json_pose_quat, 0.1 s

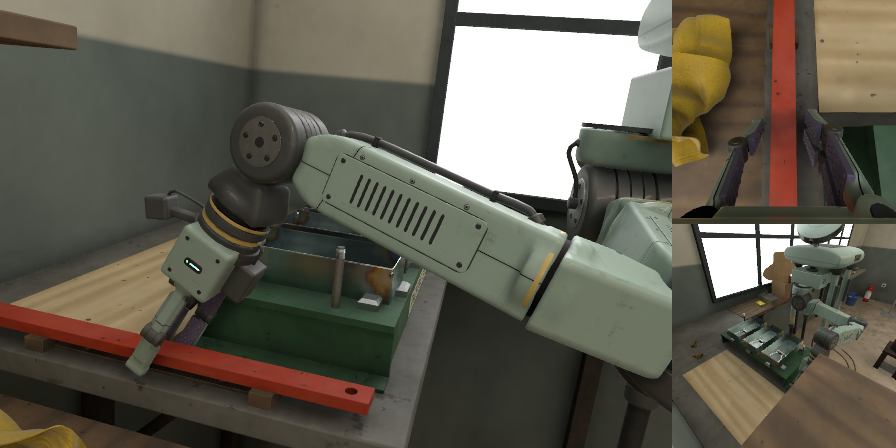R 695 324 28, 47 1 -88, 1 -100 0, 52. Base. Camera 405 762 289, 25 -94 -23, -96 -28 9
{"arm": {"position": [0.695, 0.324, 0.028], "rotation": [0.003, -0.970, -0.004, -0.243], "gripper": 0.052}, "base": [0.000, 0.000, 0.000]}

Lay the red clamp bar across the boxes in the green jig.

{"arm": {"position": [0.695, 0.324, 0.029], "gripper": 0.014}}
